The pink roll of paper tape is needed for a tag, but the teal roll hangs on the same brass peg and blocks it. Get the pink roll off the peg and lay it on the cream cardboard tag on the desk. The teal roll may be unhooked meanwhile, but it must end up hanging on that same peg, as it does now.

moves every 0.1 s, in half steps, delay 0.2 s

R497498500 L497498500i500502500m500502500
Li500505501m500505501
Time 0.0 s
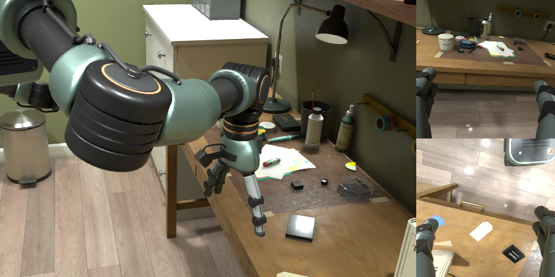C525 R516622442500600500446500584126t500425646i512574647m488574647e477549375 L438645599595529515518491402126t500575645i512426647m488426647e319593557

Li500520505m500520505
Li500524505m500524505
Li500524504m500524504
Li500524502m500524502
Li500524500m500524500
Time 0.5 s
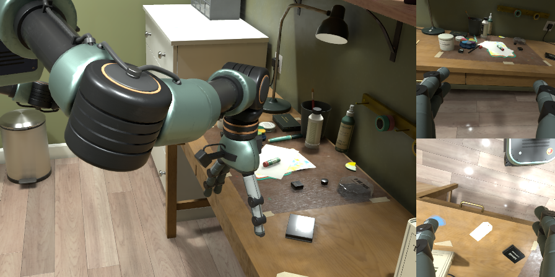C525 R516622442500600500446500584126t500425646i512574647m488574647e477549375 L438645599595529515518491402112t500575646i512446651m488446651e319593557

Li500524498m500524498
Li500524496m500524496
Li500523494m500523494
Li500522492m500522492
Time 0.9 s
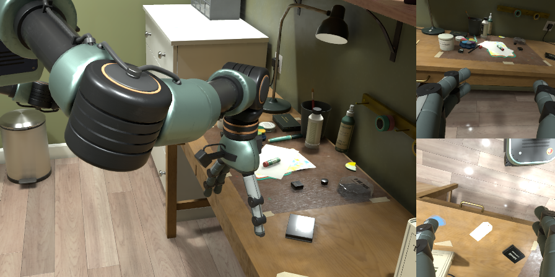C525 R516622442500600500446500584126t500425646i512574647m488574647e477549375 L438645599595529515518491402084t500575646i512475651m488475651e319593557

Lt500501500i500521491m500521491
Lt500502499i500520489m500520489
Li500518488m500518488
Li500513490m500513490
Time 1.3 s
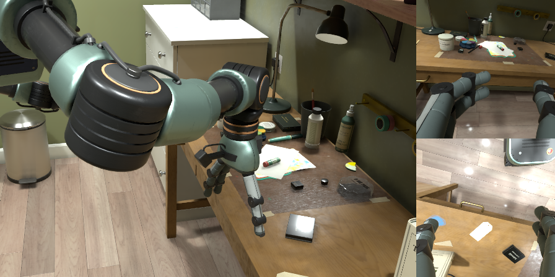C525 R516622442500600500446500584126t500425646i512574647m488574647e477549375 L438645599595529515518491402058t500576645i512501642m488501642e319593557

Li500508491m500508491
L497498500i500505492m500505492
Li500504493m500504493
Lt500500501i500503493m500503493
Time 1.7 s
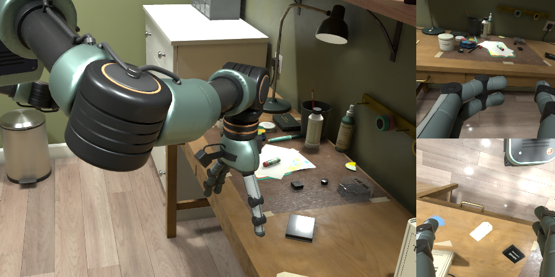C525 R516622442500600500446500584126t500425646i512574647m488574647e477549375 L438645599595529515518491402043t500577644i512517629m488517629e319593557

Lt500499501i500503493m500503493
Lt500498501i500502493m500502493
R498498501t500505500i500495500m500495500 L500498503i500502493m500502493
R498500510506496501500t500512500i500488500m500488500 L503496513503502500500t500499500i500501493m500501493
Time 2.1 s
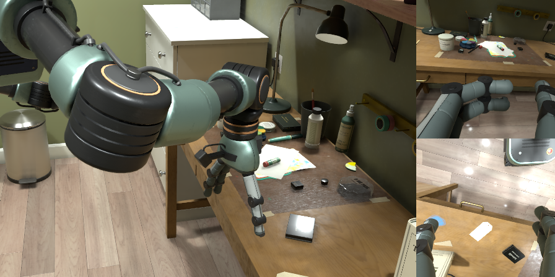C525 R516622442500600500446500584126t500425646i512574647m488574647e477549375 L438644599595529515518491402039t500577645i512521620m488521620e319593557

R495500522513492503500t500511500i500489500m500489500 L509494529506504501500i500501493m500501493
R492502540522486505500t500510499i500490499m500490499 L516488554508504504500i500500493m500500493
R489504561534480506500t500507499i500490499m500490499 L525484578511504507500i500500493m500500493
R486506574541476505500t500506500i500489500m500489500 L529478595512504508500i500500493m500500493
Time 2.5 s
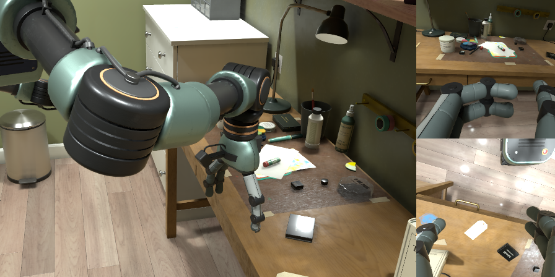C525 R515622445498600506443494582108t500436646i512562647m488562647e476550375 L439644603595529514516494401035t500575646i512523612m488523612e320593560

R485506580545476504500t500506500i500488500m500488500 L529476601512502508500i500500493m500500493
R484504581547478503500t500506500i500487500m500487500 L526474600508496506500i500499493m500499493
R483504579548480502500t500507500i500488500m500488500 L526472600507492505500i500499494m500499494
R481504581548482502500t500508500i500488500m500488500 L525470599504490505500i500499496m500499496
